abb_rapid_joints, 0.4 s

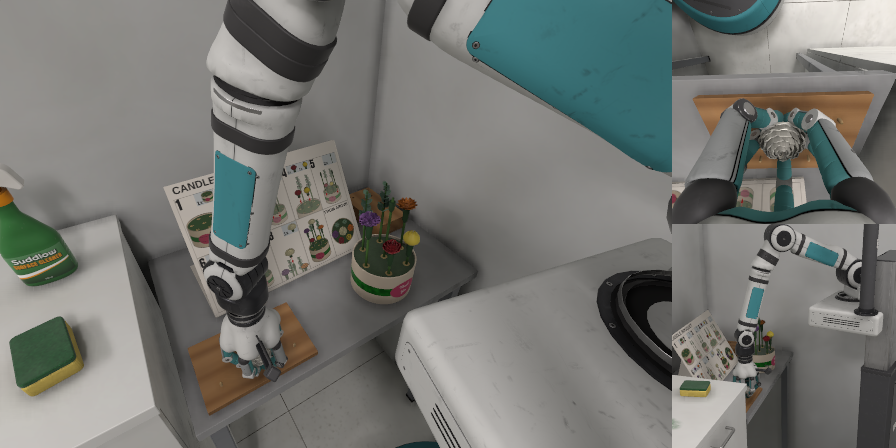R joints -48 58 106 0 16 0, 375 350 31, 0 0 -100, 68 74 0, 14, tips 0 -15 142, 7 -2 144, 8 10 142, -10 14 144, -14 -6 144. Torso joints 798. Camera 20 334 628, 73 -27 -62, -33 -94 2
MoveAbsJ [-47.9,57.6,106.3,0.0,16.1,0.4], vmax, fine, tool0;
g_MoveTo 13.7;
Set_thumb [0.0,-14.5,142.0];
Set_index [7.5,-2.4,144.3];
Set_middle [7.8,10.3,141.6];
Set_ring [-9.7,14.0,143.8];
Set_little [-14.0,-5.6,143.6];
Set_torso [797.5];

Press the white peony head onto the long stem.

MoveAbsJ [-47.9,54.9,107.9,0.0,17.1,0.4], vmax, fine, tool0;
g_MoveTo 0.0;
Set_thumb [0.0,-13.7,142.0];
Set_index [-4.1,1.6,136.7];
Set_middle [4.6,6.8,139.4];
Set_ring [-3.9,5.2,138.1];
Set_little [-4.3,-0.9,138.7];
